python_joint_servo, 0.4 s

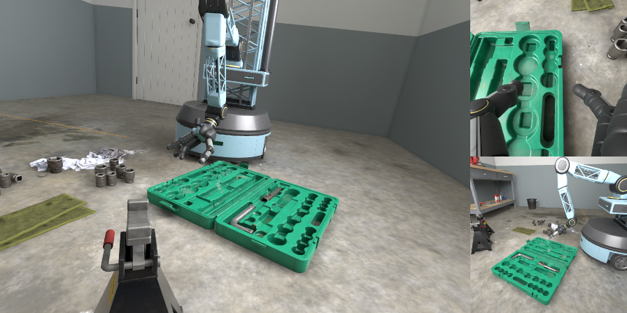R joints -3 70 4 131 17 -67 102, 604 -1 137, 69 -17 -70, -33 -94 -10, 86, tips 0 -56 176, 30 125 157, 0 54 178, -30 122 159. Torso joints 6. Camera 1683 359 528, -94 -15 -31, -19 97 12
arm.servo_j([-0.047, 1.223, 0.070, 2.294, 0.290, -1.168, 1.774])
arm.gripper.move(0.086)
arm.move_thumb(0.000, -0.056, 0.176)
arm.move_index(0.030, 0.125, 0.157)
arm.move_middle(0.000, 0.054, 0.178)
arm.move_ring(-0.030, 0.122, 0.159)
torso.move(0.006)

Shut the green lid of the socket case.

arm.servo_j([-0.039, 1.293, 0.066, 2.209, 0.282, -1.153, 1.765])
arm.move_index(0.030, 0.124, 0.157)
arm.move_ring(-0.030, 0.126, 0.156)
